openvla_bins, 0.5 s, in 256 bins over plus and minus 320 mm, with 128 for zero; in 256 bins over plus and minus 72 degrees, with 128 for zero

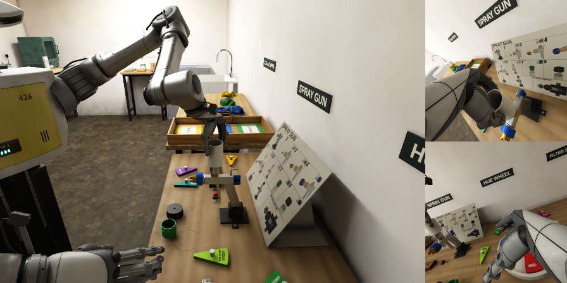R -163 220 490, 34 18 92, 94 0 -35, 104, tips 9 -10 133, 25 112 135, 6 113 135, -11 113 131. L 6 20 759, 1 92 40, -57 34 -75, 47, tips 13 -19 134, 26 -82 135, 6 -83 135, -11 -43 68. Base. Camera 596, -1 -92 -40

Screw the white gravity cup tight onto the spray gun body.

128 128 128 128 128 128 255 128 128 128 128 128 128 128 128 128 128 128 128 128 128 129 129 220 168 79 128 128 128 128 128 128 128 128 128 128 128 127 128 128 128
